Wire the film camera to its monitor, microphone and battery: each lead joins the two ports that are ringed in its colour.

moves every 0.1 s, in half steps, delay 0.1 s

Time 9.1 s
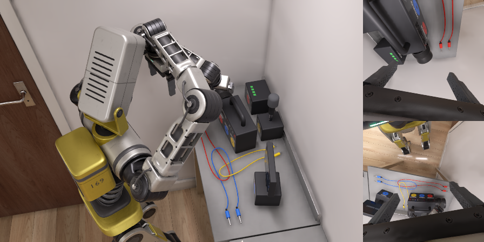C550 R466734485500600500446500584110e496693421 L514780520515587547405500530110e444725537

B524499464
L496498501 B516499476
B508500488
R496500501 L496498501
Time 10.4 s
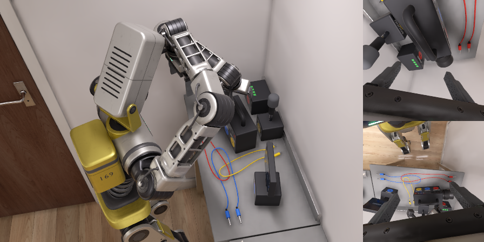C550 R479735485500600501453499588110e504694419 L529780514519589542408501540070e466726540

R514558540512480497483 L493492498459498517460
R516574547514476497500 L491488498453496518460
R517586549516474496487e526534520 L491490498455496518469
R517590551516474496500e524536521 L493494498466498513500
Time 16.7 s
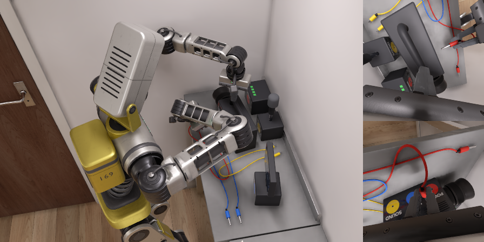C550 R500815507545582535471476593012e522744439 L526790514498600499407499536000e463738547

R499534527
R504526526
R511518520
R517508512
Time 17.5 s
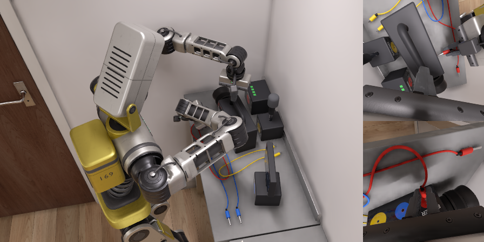C550 R504823515545582535471476593013e519750442 L526790514498600499407499536000e463738547

R525500508502502500500
R531498509
R538496511501504496500 L492524500
R542494512502504491500 L489526499
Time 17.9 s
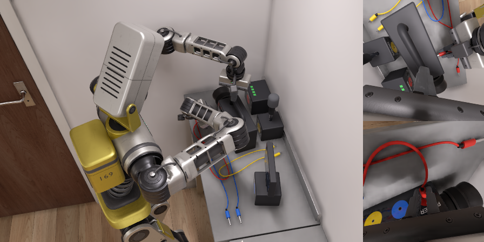C550 R508823516543583536471475592012e520750441 L526790514499600500407499536000e463738547

R553492513503506489500 L487526499
R557490512505508488500 L485528498498502509500
R550488510 L483528498
hold
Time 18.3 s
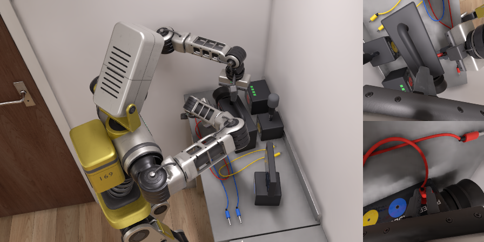C550 R511823517544583535471476593013e520750441 L526790514499600500407500537000e463738548

R548488509
hold
hold
R532492504502504491500 L494528500
R519494501502502493500 L496526499
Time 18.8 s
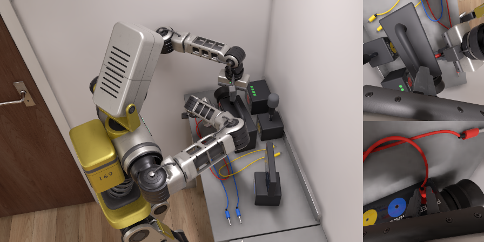C550 R512823518544582535472475593012e520750441 L525790514499600500407499537000e463738548

R508498500501500496500 L498526500500500506500
R500500498500498498500
R498500499 L500524502
hold
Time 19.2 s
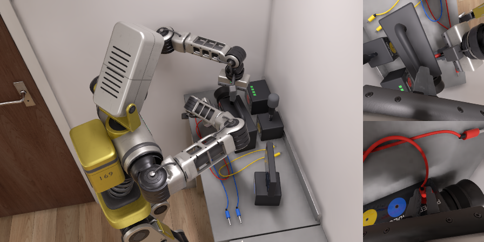C550 R512823518545582536471476593012e521750441 L525790514498600499407498537000e463738548

hold
R498500499500500500512
R497498497 L500522502500500502500
R495490495 L500506502502498500500
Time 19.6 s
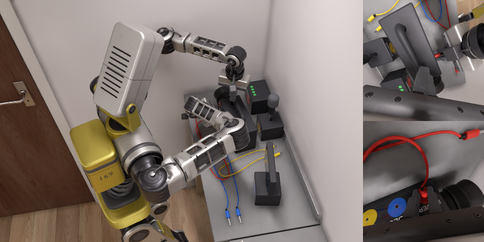C550 R511823517545582536471476592024e521750440 L525790514498600499407498537000e463738548

R495482495 L500488500501498496500
R491472490 L500470500
R488466486 L500460500
R491470488 L500476500
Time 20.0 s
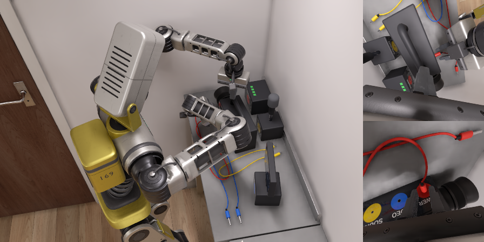C550 R509817515545582536471476592024e521746439 L525784514500600500407500536000e462735548

R494480491 L500494500
hold
hold
R500500500
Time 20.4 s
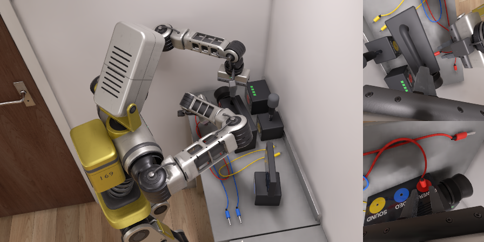C550 R508814514545582536471476593024e522744438 L525783514499600500407500536000e462735548

hold
L500500500500500500510
R499492494 L500494500504494499507
R499478486 L501488498508486500510
R503460470 L507482486515472502500
R505444455 L512480474520460505519
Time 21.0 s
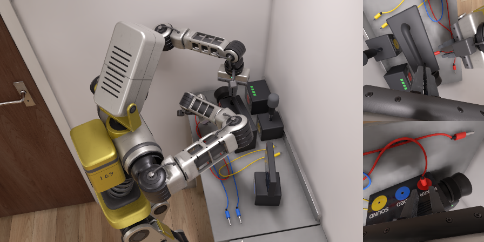C550 R508812513545582536471476593024e522742437 L525782514500600503405499531016e462734547

R510432440 L519488462525454502500
R511426431 L520502458529450499507
R512424427 L517514463528452497500
R514424426 L514522472526458498500
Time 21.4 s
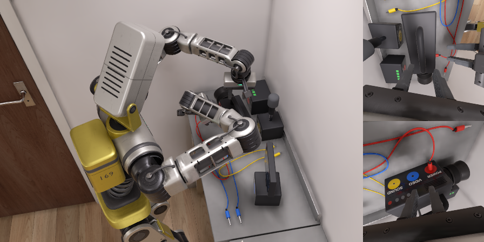C550 R510795498545582536471475592024e528730421 L529780505494597522400496492042e473729530

R514426426 L507522488520470497500
R514428424 L501516498512482497500
R515428422 L500508502503492497500
R515428422
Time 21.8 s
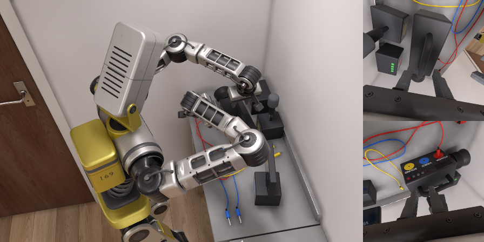C550 R512781484545582536471475592024e529723406 L531784503490594533404500473042e476730525

R515430422 L500500500500500500500
R517430421
R517430419
R515434420
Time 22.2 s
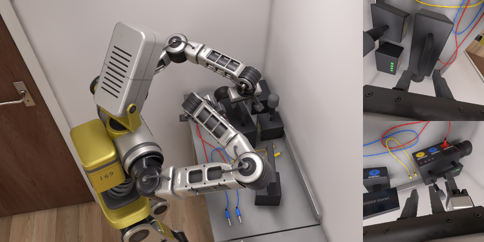C550 R515763464545582536471475592024e525719378 L531784503491594533404500471042e476730525

R514442426
R513452437
R511466454
R507480471
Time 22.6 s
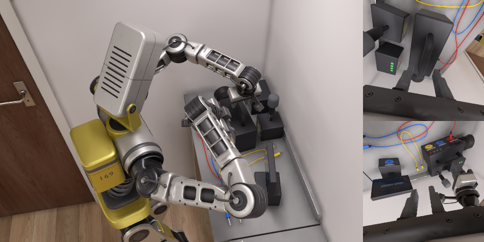C550 R518752450545582536471475592024e520721365 L531784503491594533404500472042e476730525

R503492487
hold
hold
L497514505
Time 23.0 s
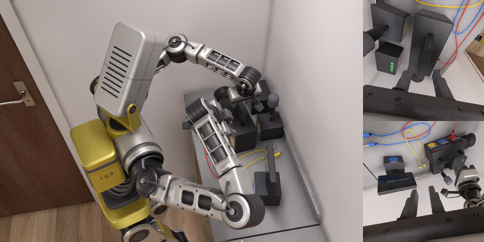C550 R518749446545582536471476592024e518722361 L531784503491594533404500472042e476730525

L496528509
L495538514
L496542516
L495538512
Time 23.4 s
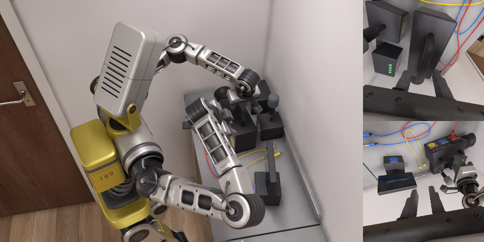C550 R518749446545582536471476593024e518722361 L530789505491594533404500472042e475733527

L496528509
L498516507
hold
hold
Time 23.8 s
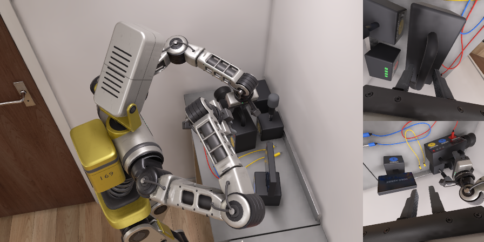C550 R518749446545582536471476593024e518722361 L529796507491594533404500472042e475736529

L501500498500502502460
L501500498500502502460
L500500500500500500460
hold
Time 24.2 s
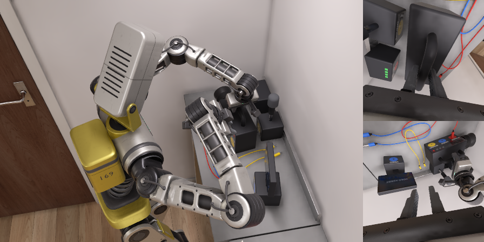C550 R518749446545582536471476593024e518722361 L529796507490594533404500473017e475736529

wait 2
L493494512
L487490524500500500500
L480490542500504500500
L473492556504508501500e472484538
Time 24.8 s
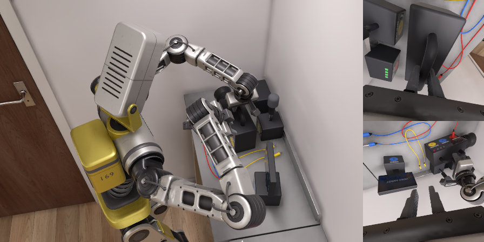C550 R519749445545582536471475593024e518722361 L529795508491595531403500474018e473735533

L471500565507508502500
R499500504 L472506569507506502500
L468514570505508505500
R500500506 L466522568506512507500
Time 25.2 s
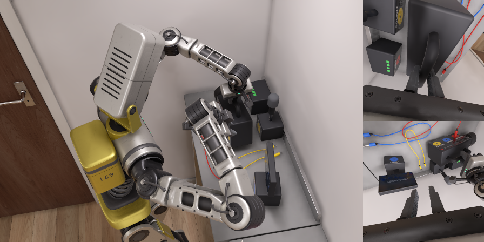C550 R518749445545582536471475592024e518722361 L525791517496595531402503480018e467731541

L464528569506514509500
L463534567504510509500
L469538566504508507500
L478540551503506505500
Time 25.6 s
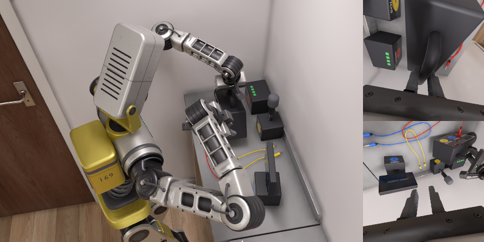C550 R518749445545582536471475592024e518722361 L521791526498595532401502488018e461731547

L487542530
L494542518503500505524
L495540514
hold
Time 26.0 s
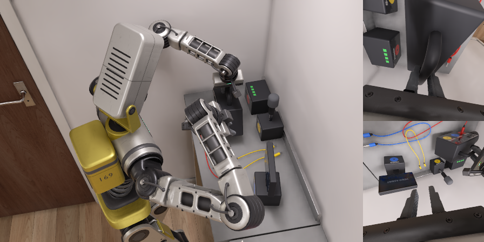C550 R518749445545582536471475592024e518722361 L520792528497594534401501490026e461731548

hold
L499494496
L503486495
L504476491
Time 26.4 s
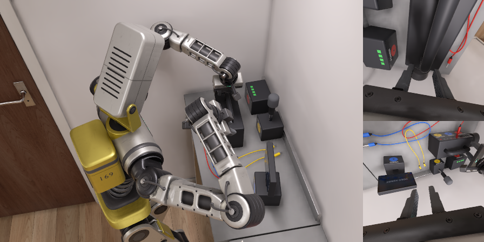C550 R518749446545582536471476593024e518722361 L519795529496594534400499490042e461733548

L502462485
L502452483
L500458485
L501472489
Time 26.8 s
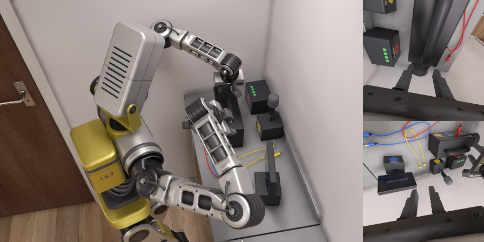C550 R518749446545582536471476593024e518722361 L520788527496594534400500490042e461729546

L501486496
hold
hold
L500502500
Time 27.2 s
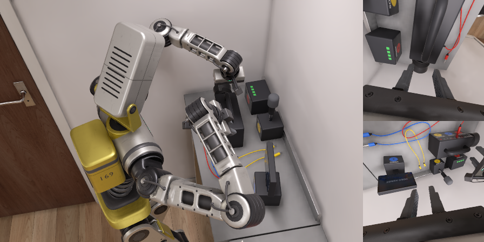C550 R518749446545582536471476593024e518722361 L520784525496594534400500490042e462728545

hold
hold
L502494491500500500503
L503492479498500499522
L505500455
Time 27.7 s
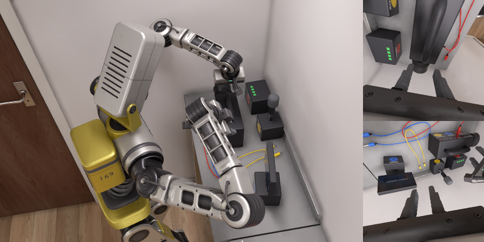C550 R518749446545582536471476593024e518722361 L520783523497594533400500490064e462727544

L506514434496500499521
L509530419
L511542413496500499520
L510548411494502500500e538516453
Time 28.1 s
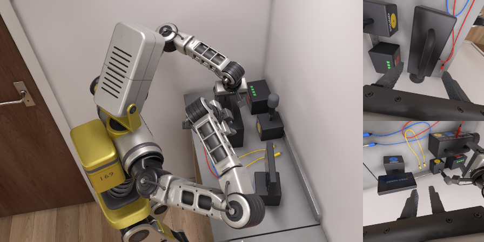C550 R518749446545582536471476593024e518722361 L521788509497595531400500490100e467729539

Re495494497 L509552415494502500504e536522454
L509552428494500500500
L506550443
L505540464496500499500
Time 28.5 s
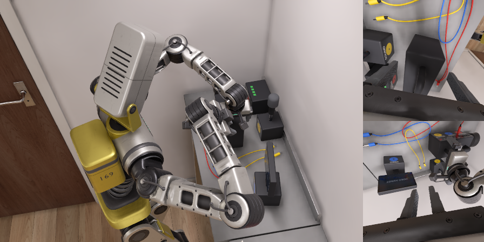C550 R518749446545582536471476593024e518722361 L523800490497596527400500491109e476736527

L502526483
L501514496
L500504500500500498500
hold
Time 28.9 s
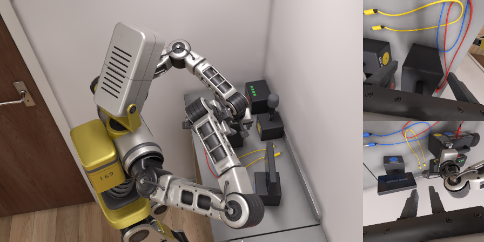C550 R518749446545582536471476593024e518722361 L523804488497597526400500491109e477738526

hold
L499512504
L500526508
L499538511
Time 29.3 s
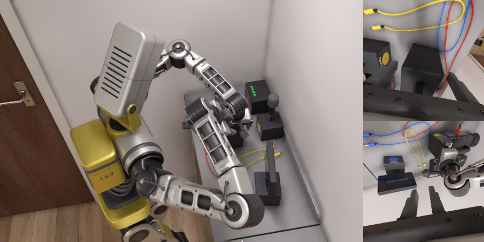C550 R518749446545582536471476593024e518722361 L523807489498597526400500491109e477739527

L499542511500500502500
L498538509
L500528506
L500516506
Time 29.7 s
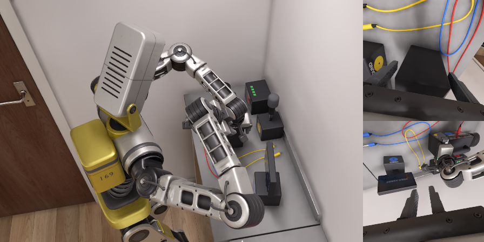C550 R518749446545582536471476593024e518722361 L523814490497597526400500491109e477743527

hold
hold
L500500498500500500465
hold
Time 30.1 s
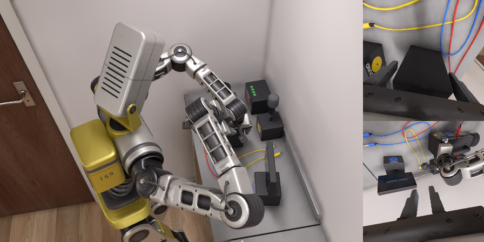C550 R518749446545582536471476593024e518722361 L523815491497597526400500491091e477744528

hold
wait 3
L498498525502500500500
L496496549504498499500
L493496570
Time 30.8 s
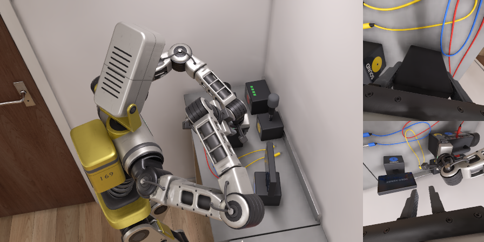C550 R519749445545582536471475593024e518722360 L523815491498597526400500491090e476743530

L491498581506496500500
R498500507 L491500581
R500500506 L493500578
L492506576
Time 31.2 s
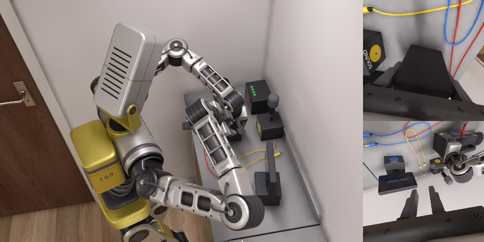C550 R518749445545582536471475592024e518722361 L522814500498597524400500492090e473742535

L493506564
R499500504 L496506549
hold
L499506513500498500500
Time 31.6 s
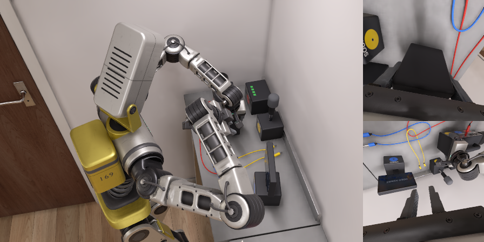C550 R518749446545582536471476592024e518722361 L521814508498596527400500491090e470742539

L498504500496498501500
L498502499
L498500499
L498498500492498500500
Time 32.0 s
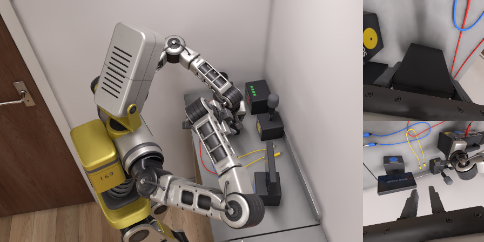C550 R518749446545582536471476593024e518722361 L521815508498596529400500491090e471742538

hold
L500498500492498500519
hold
L500496500
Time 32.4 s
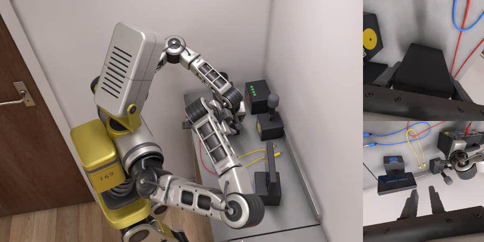C550 R518749446545582536471476593024e518722361 L521815508497596529400500491107e471742538

L500488498
L500474494
L501460489
L501452487
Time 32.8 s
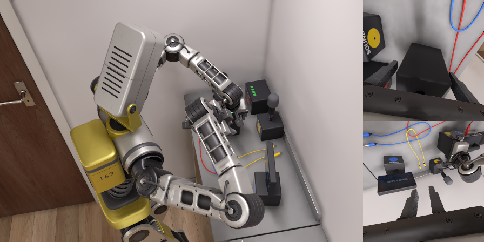C550 R518749446545582536471476593024e518722361 L521810507497596526400500490109e470740539

L501458487
L502472491
L501486496
hold
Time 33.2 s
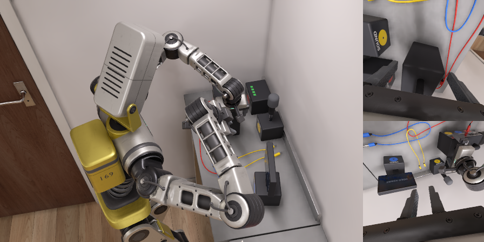C550 R518749446545582536471476593024e518722361 L521803505497597526400500490109e470737538

L500500500
hold
L500498500500502500500
L501490496500508498500
L505480486499516496479
L512470466499530494500
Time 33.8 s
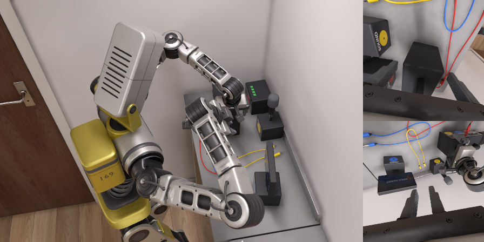C550 R518749446545582536471476593024e518722361 L521802504499597526400501495109e470735538

L523466445500546492466
L544480431504554491500
L567502431506558490479
L583528446508560490500e532514447
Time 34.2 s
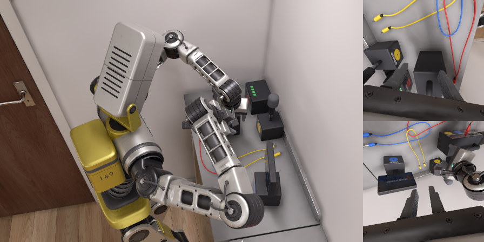C550 R518749446545582536471476593024e518722361 L527796494512596525403506524066e473733533

L590548465511560487481
L588560482513558486500
L584566491515556488500
L575564495517554487500
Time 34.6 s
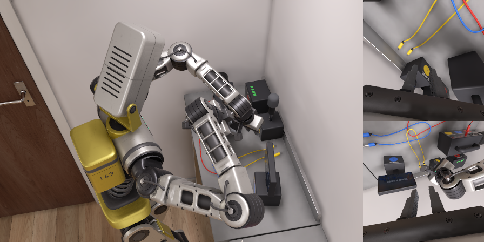C550 R518749446545582536471476593024e518721361 L548807484533592522428509569026e480742520

L561556497517548487500
R500500500 L541542498514534490500
L524528498509520494500
L510514499505510497500
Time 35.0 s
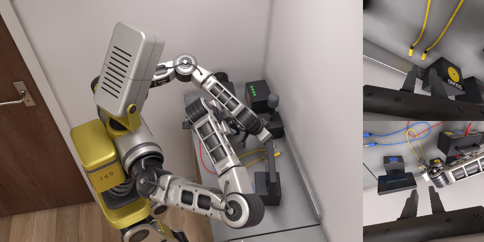C550 R518749446545582536471476593024e518721361 L559818482546586520454504589026e482748516

hold
L500500500
hold
L502502500
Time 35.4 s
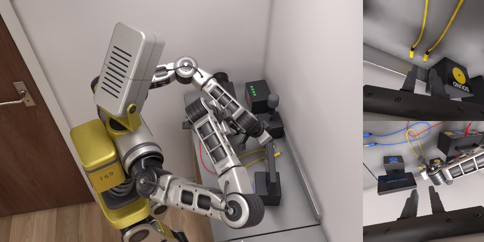C550 R518749446545582536471476593024e518721361 L560819483548585520456503590026e482748516

L507514502
L512530507
L513540509500498500500
L512544507
